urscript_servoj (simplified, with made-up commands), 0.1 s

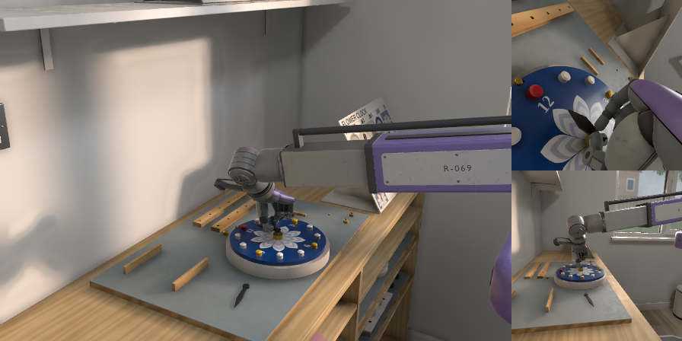R joints -8 79 156 -37 -90 95, 664 -30 74, -14 -1 -99, 6 -100 0, 0, tips 17 38 104, 19 56 103, 7 33 77, -8 30 70, -17 31 62. Torso joints 692. Base. Camera 69 958 650, 52 -79 -34, -83 -55 1
servoj([-0.1324, 1.3846, 0.156, -0.6387, -1.5747, 1.6530])
rq_move(255)
set_thumb([0.017, 0.038, 0.104])
set_index([0.019, 0.056, 0.103])
set_middle([0.007, 0.033, 0.077])
set_ring([-0.008, 0.030, 0.070])
set_little([-0.017, 0.031, 0.062])
set_torso([0.692])
set_base([0.000, 0.000, 0.0000])

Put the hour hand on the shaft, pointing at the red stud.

servoj([-0.1319, 1.3832, 0.155, -0.6386, -1.5732, 1.6534])
set_thumb([0.018, 0.041, 0.102])
set_index([0.020, 0.052, 0.101])
set_middle([0.007, 0.033, 0.078])
set_ring([-0.008, 0.029, 0.069])
set_little([-0.016, 0.032, 0.062])
set_base([0.000, 0.000, -0.0001])
